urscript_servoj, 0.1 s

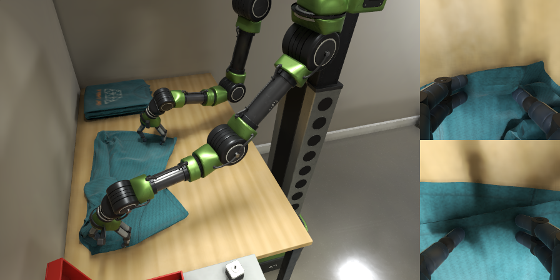R joints -15 5 100 -24 -73 -141, 544 -141 838, 0 0 -100, -92 39 0, 63, tips 0 -41 145, 12 39 146, -12 39 146. L joints 13 39 49 23 -54 142, 740 339 838, 0 0 -100, 96 -28 0, 55, tips 0 37 146, 12 -36 146, -12 -36 147. Torso joints 639. Base. Camera 593 938 1716, -22 -74 -64, -96 28 1
servoj([-0.2622, 0.0856, 1.7444, -0.4268, -1.2685, -2.4679]) # right
rq_move(128) # right
set_thumb([0.000, -0.041, 0.145]) # right
set_index([0.012, 0.039, 0.146]) # right
set_middle([-0.012, 0.039, 0.146]) # right
servoj([0.2301, 0.6822, 0.8489, 0.4047, -0.9374, 2.4859]) # left
rq_move(143) # left
set_thumb([0.000, 0.037, 0.146]) # left
set_index([0.012, -0.036, 0.146]) # left
set_middle([-0.012, -0.036, 0.147]) # left
set_torso([0.639])
set_base([0.000, 0.000, 0.0000])

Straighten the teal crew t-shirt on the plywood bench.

servoj([-0.2625, 0.0882, 1.7309, -0.4288, -1.2597, -2.4637]) # right
rq_move(129) # right
set_middle([-0.012, 0.038, 0.146]) # right
servoj([0.2298, 0.6856, 0.8332, 0.4091, -0.9271, 2.4800]) # left
rq_move(142) # left
set_index([0.012, -0.036, 0.147]) # left
set_base([0.000, 0.000, -0.0001])
